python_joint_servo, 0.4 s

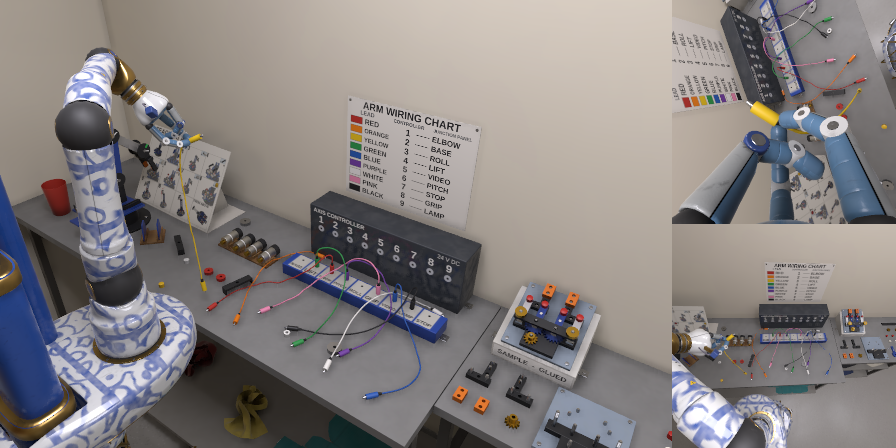R joints -80 -6 -28 97 -42 95 -71, 387 134 1309, 44 -47 -77, -38 68 -63, 14, tips 0 28 102, 8 -2 142, -8 -2 142. Torso joints 575. Base. Camera -364 -919 1841, 67 52 -53, 62 -79 1
arm.servo_j([-1.399, -0.106, -0.492, 1.689, -0.739, 1.653, -1.245])
arm.gripper.move(0.014)
arm.move_thumb(0.000, 0.028, 0.102)
arm.move_index(0.008, -0.002, 0.142)
arm.move_middle(-0.008, -0.002, 0.142)
torso.move(0.575)
base.move(0.000, 0.000, 0.000)

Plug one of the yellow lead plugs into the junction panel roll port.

arm.servo_j([-1.398, -0.110, -0.492, 1.691, -0.741, 1.653, -1.244])
arm.move_index(-0.009, -0.004, 0.133)
arm.move_middle(0.008, -0.004, 0.133)
base.move(0.003, -0.060, -0.001)
